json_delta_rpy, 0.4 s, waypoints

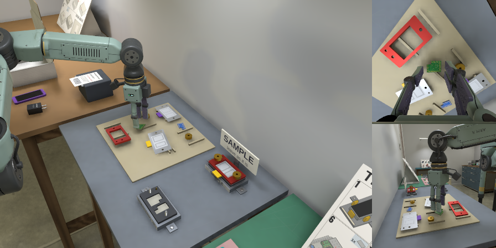R 700 88 49, 1 0 -100, 86 51 1, 49. Base. Camera 165 -621 673, 59 54 -59, 68 -73 1

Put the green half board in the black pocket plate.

{"arm": {"position": {"x": 0.1, "y": 0.0, "z": -24.7}, "rotation": {"roll": 0.1, "pitch": 0.5, "yaw": -0.5}}}
